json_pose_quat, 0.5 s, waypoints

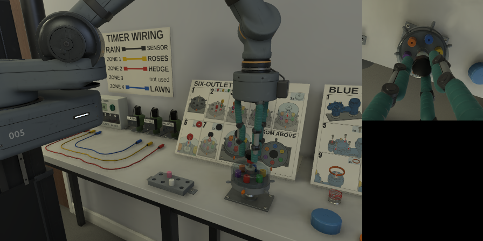R 457 354 132, -1 0 -100, 45 89 -1, 31. Base. Camera 614 -211 388, -52 81 -28, 85 53 -4
{"arm": {"position": [0.457, 0.354, 0.132], "rotation": [0.003, -0.230, -0.973, 0.002], "gripper": 0.031}, "base": [0.000, 0.000, 0.000]}

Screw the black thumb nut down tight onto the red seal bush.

{"arm": {"position": [0.456, 0.356, 0.132], "rotation": [0.003, -0.617, -0.787, 0.001], "gripper": 0.024}, "base": [-0.001, 0.000, 0.000]}
